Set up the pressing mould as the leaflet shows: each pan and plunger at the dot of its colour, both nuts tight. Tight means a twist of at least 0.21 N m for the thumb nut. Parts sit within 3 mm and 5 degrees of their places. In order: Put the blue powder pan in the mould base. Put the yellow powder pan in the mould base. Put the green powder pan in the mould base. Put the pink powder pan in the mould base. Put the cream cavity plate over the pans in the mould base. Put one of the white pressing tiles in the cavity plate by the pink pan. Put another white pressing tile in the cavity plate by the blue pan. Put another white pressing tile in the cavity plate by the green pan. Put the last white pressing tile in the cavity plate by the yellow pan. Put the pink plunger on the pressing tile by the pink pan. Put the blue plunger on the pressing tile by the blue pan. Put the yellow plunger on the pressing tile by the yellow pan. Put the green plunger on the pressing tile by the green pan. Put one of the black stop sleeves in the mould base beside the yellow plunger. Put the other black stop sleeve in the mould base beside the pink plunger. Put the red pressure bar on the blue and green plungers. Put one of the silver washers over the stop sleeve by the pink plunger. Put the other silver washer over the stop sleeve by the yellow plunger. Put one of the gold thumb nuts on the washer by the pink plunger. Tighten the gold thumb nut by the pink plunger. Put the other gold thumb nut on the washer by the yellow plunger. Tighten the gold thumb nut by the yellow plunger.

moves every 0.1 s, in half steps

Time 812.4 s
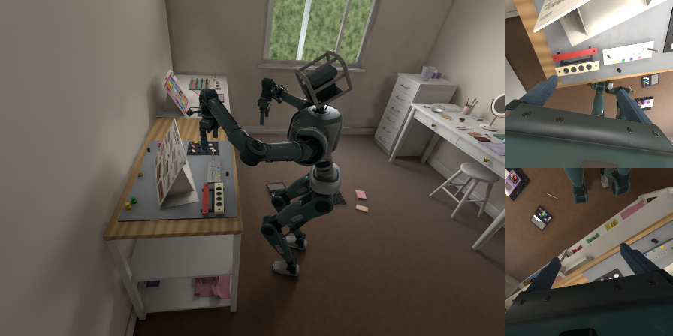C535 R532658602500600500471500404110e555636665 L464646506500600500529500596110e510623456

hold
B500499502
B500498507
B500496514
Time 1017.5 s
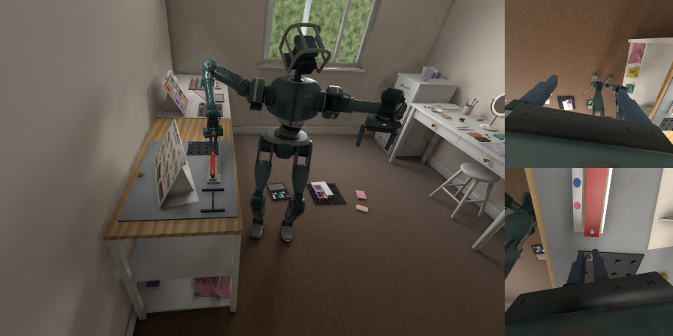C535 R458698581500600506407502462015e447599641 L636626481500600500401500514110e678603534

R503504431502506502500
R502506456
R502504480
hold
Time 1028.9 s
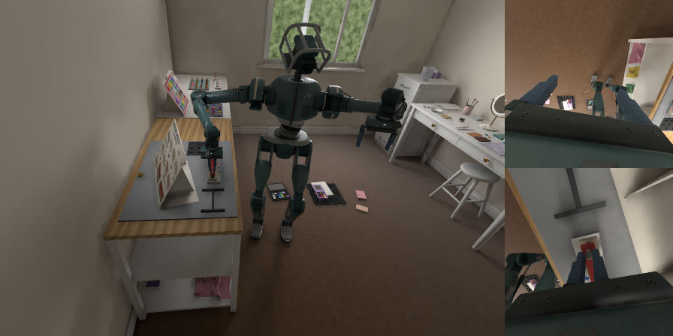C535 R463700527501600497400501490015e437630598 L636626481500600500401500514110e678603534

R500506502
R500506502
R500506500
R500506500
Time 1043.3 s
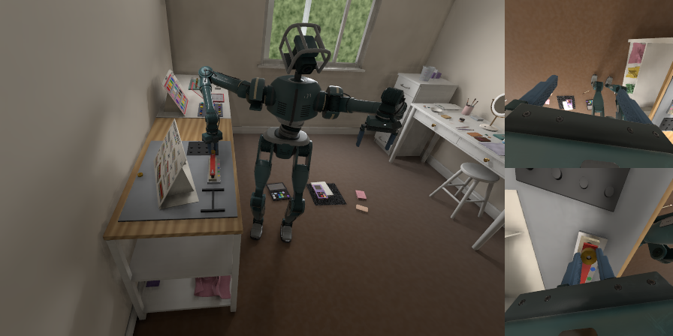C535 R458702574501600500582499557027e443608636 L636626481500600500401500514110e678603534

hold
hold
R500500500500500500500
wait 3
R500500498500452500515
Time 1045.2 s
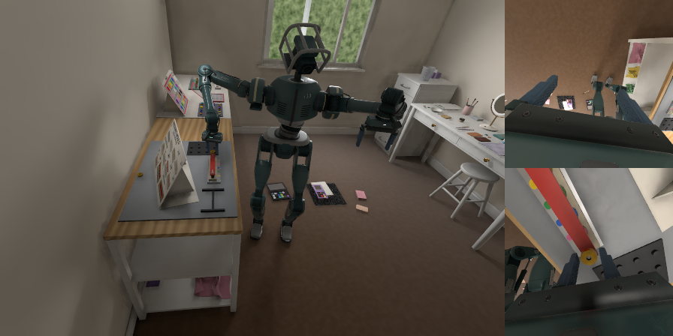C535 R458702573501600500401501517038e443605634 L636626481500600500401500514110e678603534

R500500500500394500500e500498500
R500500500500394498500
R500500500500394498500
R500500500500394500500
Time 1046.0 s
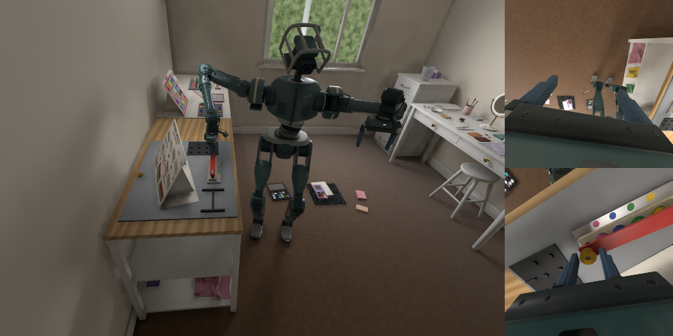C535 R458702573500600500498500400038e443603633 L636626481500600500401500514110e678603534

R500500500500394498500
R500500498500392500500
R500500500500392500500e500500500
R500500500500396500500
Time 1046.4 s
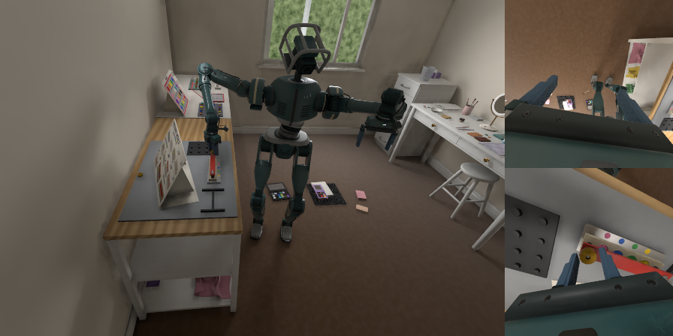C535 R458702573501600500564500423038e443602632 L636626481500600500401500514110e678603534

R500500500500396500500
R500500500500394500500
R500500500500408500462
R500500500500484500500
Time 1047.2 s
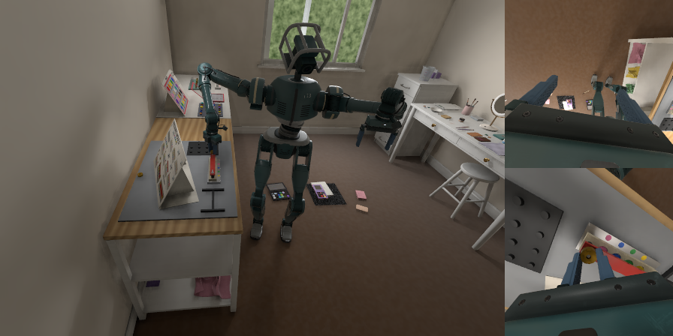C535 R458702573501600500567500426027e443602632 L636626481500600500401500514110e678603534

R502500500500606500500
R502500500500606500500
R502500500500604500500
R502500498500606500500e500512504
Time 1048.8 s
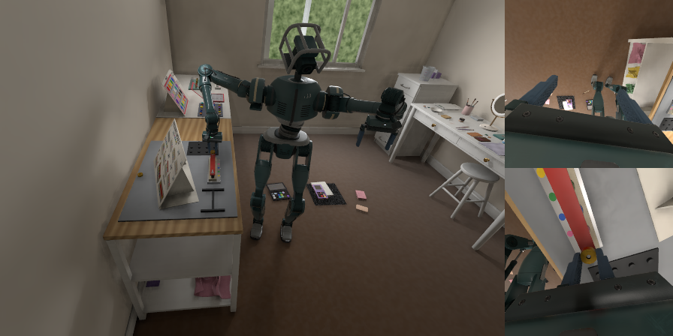C535 R458702574501600501400501509027e443604634 L636626481500600500401500514110e678603534

R499500494500550500500
R499500494498538502500
R499500494498534502500
R497500494500534500500
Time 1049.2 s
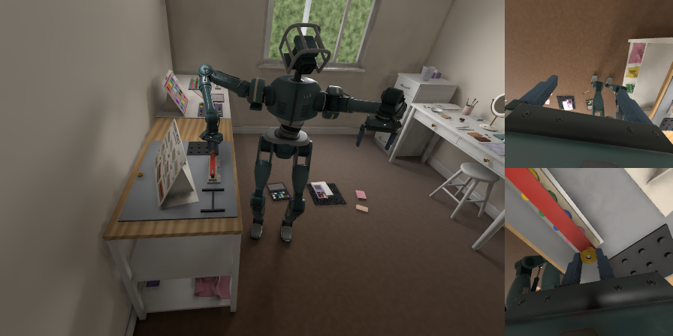C535 R458702574501600501407501538027e443604634 L636626481500600500401500514110e678603534

R497500494500540500500
R497500494498566502500e500510502
R497500494498592502500
R497500494500602502500
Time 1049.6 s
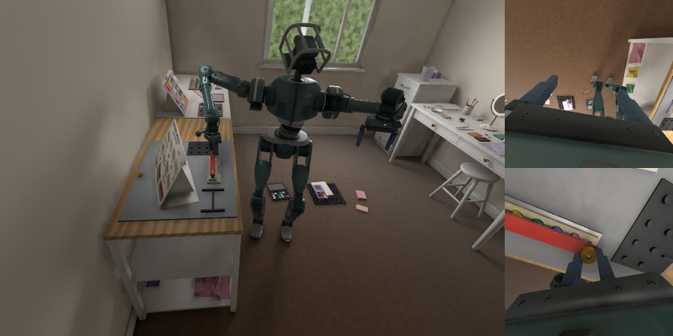C535 R458702574502600500442501582027e443606635 L636626481500600500401500514110e678603534

R498500496500604502500
R496500496500606502500
R496500496500606502500e500510504
R496500496502606502500
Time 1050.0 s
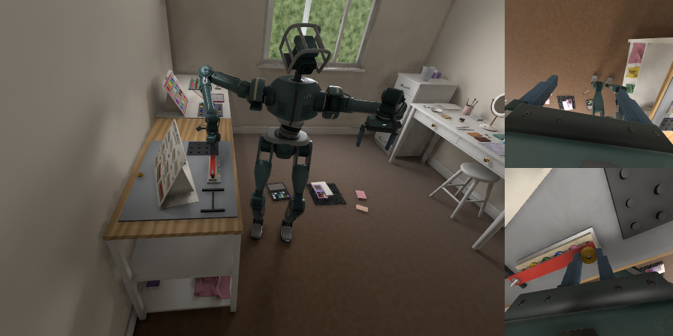C535 R458702573502600500509500600027e443606635 L636626481500600500401500514110e678603534

R496500498502602502500
R496500498502576502500
R496500498502548502500
R496500500502536502500
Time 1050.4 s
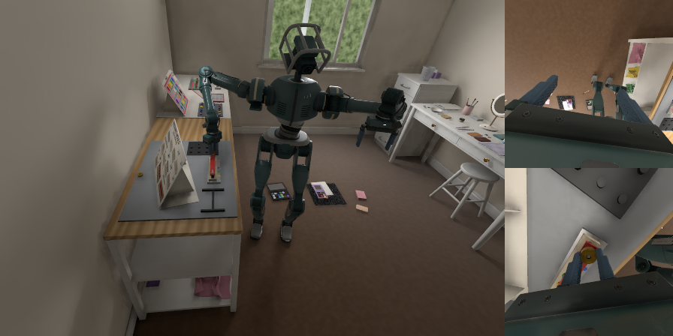C535 R458702573501600500565499576027e443607636 L636626481500600500401500514110e678603534

R498500500500534502500
R498500500500536502500
R498500500502534502500
R498500500502520502500
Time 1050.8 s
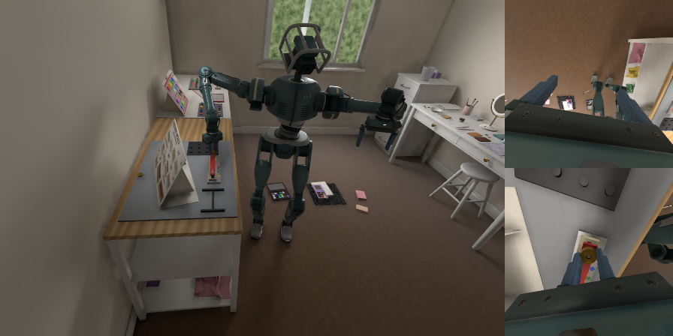C535 R458702573501600500582499557027e443607636 L636626481500600500401500514110e678603534

hold
R498500500500500500500
hold
hold
R498500500500454500514e500504502
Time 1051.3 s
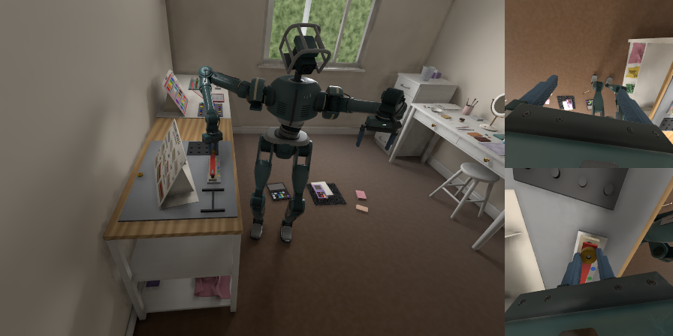C535 R458702573501600500580499560028e443607636 L636626481500600500401500514110e678603534

R498500500500410500511
R500500500500394500500
R500500500500394500500
R500500500500394500500
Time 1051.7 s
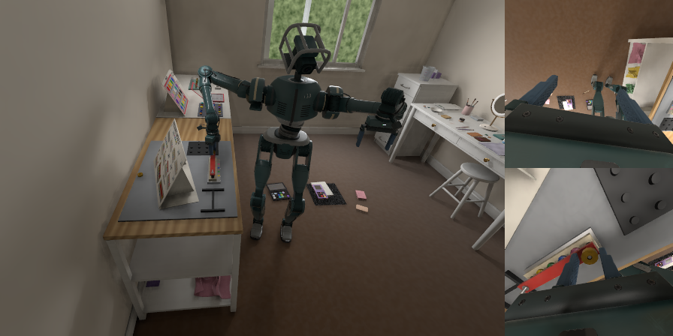C535 R458702573501600500513500599038e443607635 L636626481500600500401500514110e678603534

R500500500500394500500e500500500
R500500500500392500500
R500500500500392500500
R500500500500394498500
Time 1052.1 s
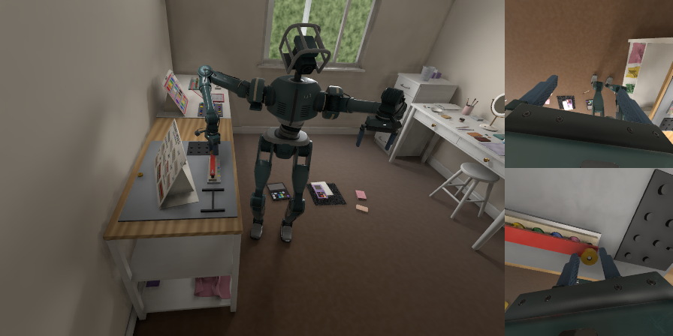C535 R458702573501600500436500577038e443606634 L636626481500600500401500514110e678603534

R500500500500394498500
R500500500500396500500e500500498
R500500500500398500500
R500500500500422500500
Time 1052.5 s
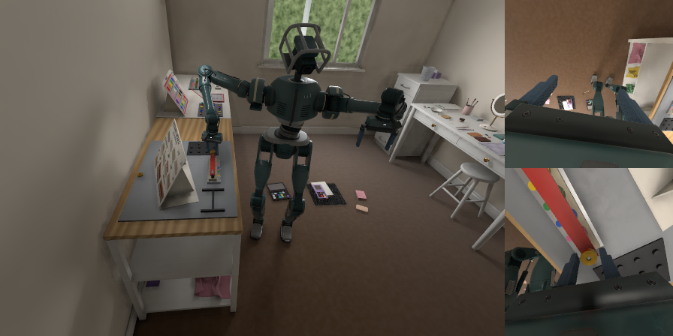C535 R458702573501600501401501511038e443605634 L636626481500600500401500514110e678603534

R500500500500450500500
R500500500500464500500
R500500500500466498500
R500500500500466498500
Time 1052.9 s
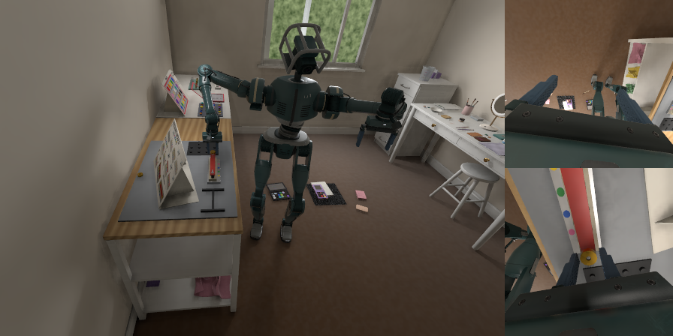C535 R458702573501600501402501482038e443604633 L636626481500600500401500514110e678603534

R500500500500462500500
R500500500500436500500
R500500500500408500500e500502500
R500500500498396500500
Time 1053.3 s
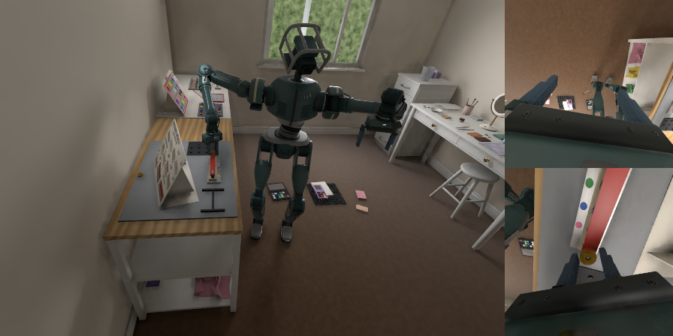C535 R458702573500600500426501433038e443604633 L636626481500600500401500514110e678603534

R502500500498394498500
R500500500500394500500
R500500500500392500500
R500500500500394500500e500500498
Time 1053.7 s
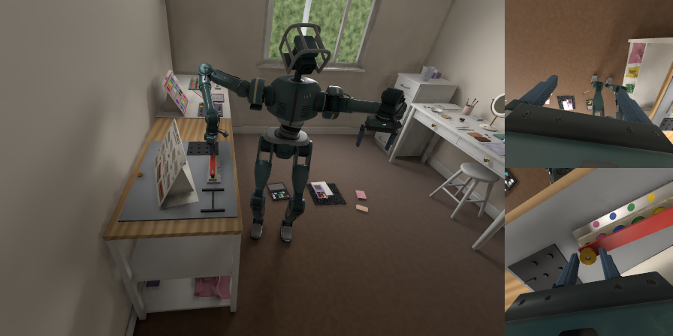C535 R458702573501600500498500400038e443602632 L636626481500600500401500514110e678603534

R500500500500394500500
R500500500500392500500
R500500500502394500500
R500500500502396500500
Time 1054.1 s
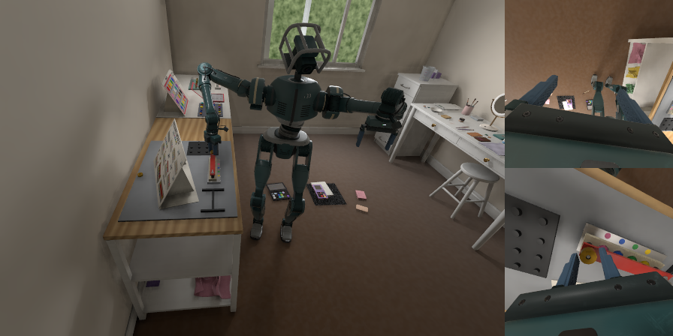C535 R458702573500600500565500424038e442602631 L636626481500600500401500514110e678603534

R500500500500396500500e500500500
R500500500500394500500
R500500500500410500462
R500500500500484500500
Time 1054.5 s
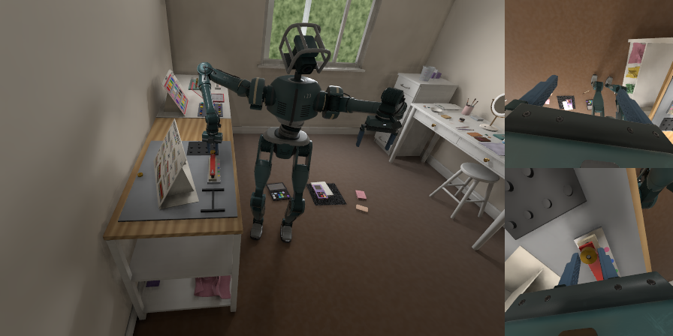C535 R458702573500600500599500490029e442601631 L636626481500600500401500514110e678603534

R500500500500564500500
R500500500500600500500
R500500500500606500500
R500500500500606500500e501510508
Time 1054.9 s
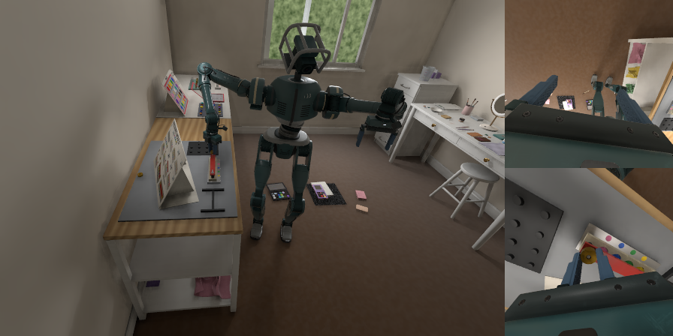C535 R458702573501600500567500426027e442601631 L636626481500600500401500514110e678603534

R500500500500606500500
R502500500500606500500
R502500498500606500500
R502500498500606500500
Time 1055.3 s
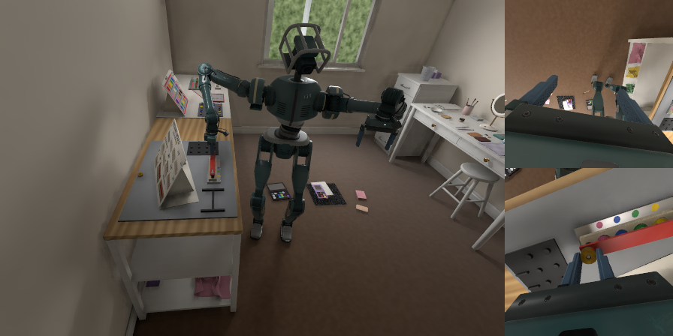C535 R458702573501600500492500400027e443602632 L636626481500600500401500514110e678603534

R502500498500606500500
R502500498500606500500e500510502
R502500498500602500500
R502500496500576500500
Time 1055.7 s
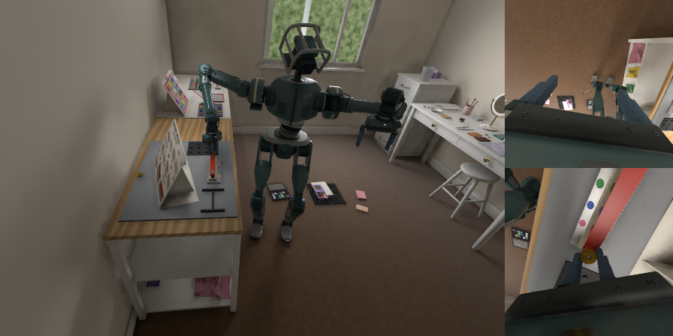C535 R458702574501600500425501434027e443603633 L636626481500600500401500514110e678603534

R502500496500548500500
R502500496500536500500
R500500496500536500500
R500500496500536500500
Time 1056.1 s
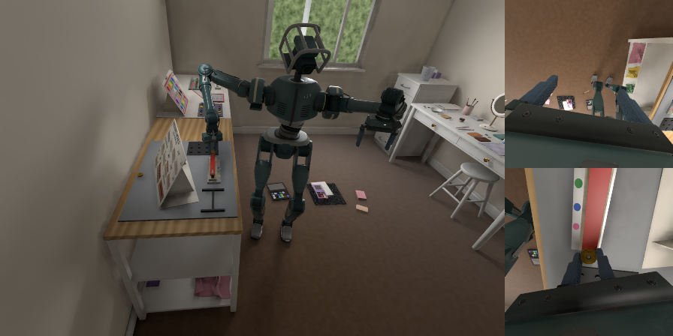C535 R458702574501600500409501459027e443603633 L636626481500600500401500514110e678603534

R500500496500540500500
R500500496500564500500
R500500496500586500500e500512500
R500500496500572500500
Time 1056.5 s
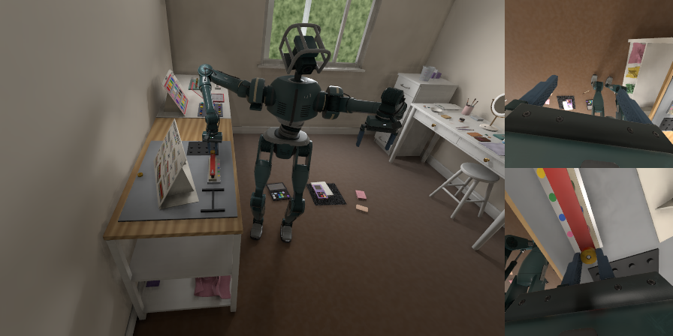C535 R458702574501600500400501509027e443604634 L636626481500600500401500514110e678603534

R500500496500548500500
R500500496500538500500
R500500496500536500500
R500500496500534500500
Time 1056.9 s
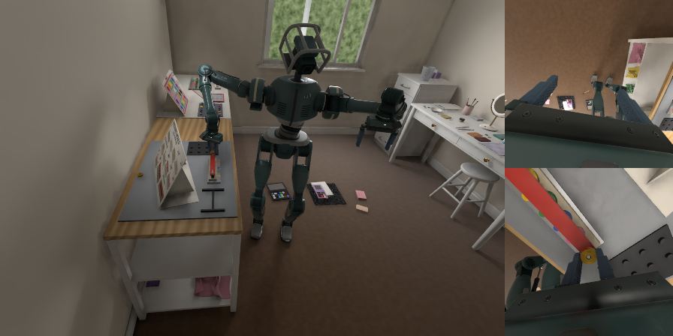C535 R458702574501600500407501538027e443605634 L636626481500600500401500514110e678603534

R498500496500538500500
R498500496500564500500
R498500496500588502500
R498500496500574502500e498510504
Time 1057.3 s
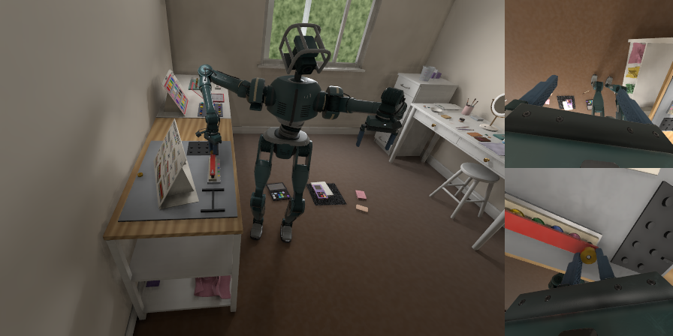C535 R458702574501600500438501579027e443605634 L636626481500600500401500514110e678603534

R498500496500548500500
R498500496500536500500
R498500496502534500500
R498500496500536500500
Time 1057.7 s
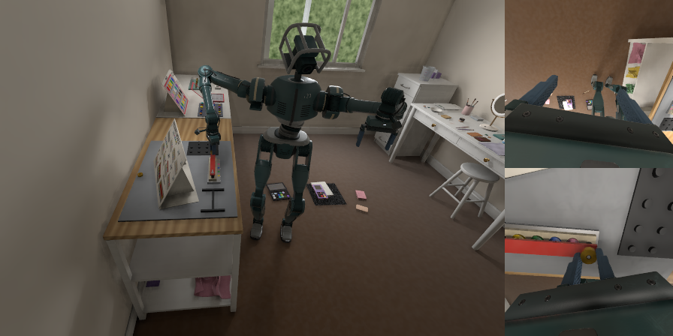C535 R458702574501600500463500593027e443606635 L636626481500600500401500514110e678603534

R498500496500540502500
R498500496500564502500
R498500498500592502500
R498500498500602502500
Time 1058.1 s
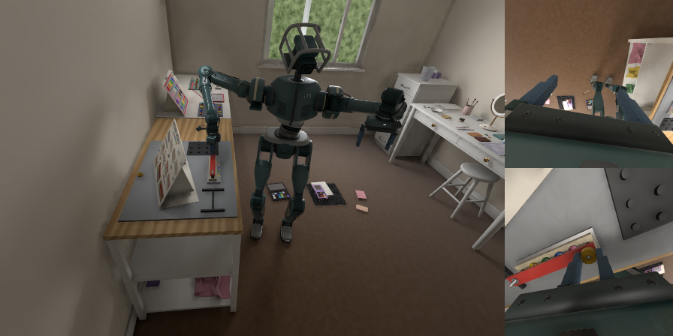C535 R458702573501600500509500600027e443606635 L636626481500600500401500514110e678603534

R498500498500606502500e500510504
R498500498502606502500
R498500498502600502500
R498500500500562500500
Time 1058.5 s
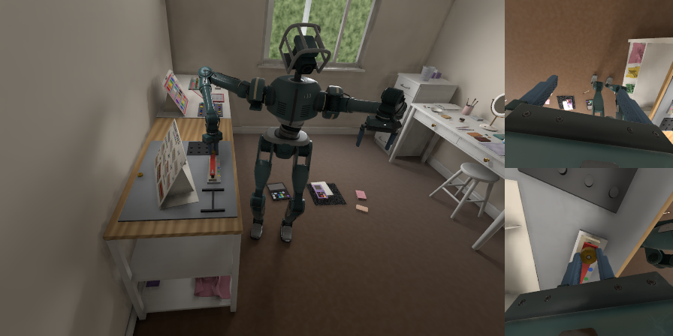C535 R458702573501600500580499560027e443608636 L636626481500600500401500514110e678603534

R498500500500520500500
hold
hold
R498500500500456500515
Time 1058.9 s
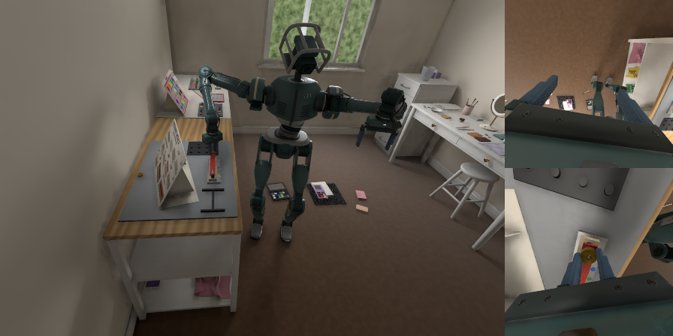C535 R458702573501600500580499561028e443608636 L636626481500600500401500514110e678603534

R498500500500410500511
R500500500500394500500e500500498
R500500500500392500500
R500500500500394500500
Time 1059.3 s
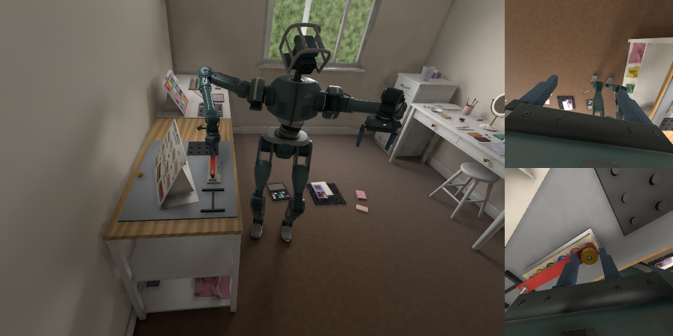C535 R458702573501600500522500597038e443607635 L636626481500600500401500514110e678603534

R500500500500394500500
R500500500500396500500
R500500500500394500500e500500500
R500500500500394500500
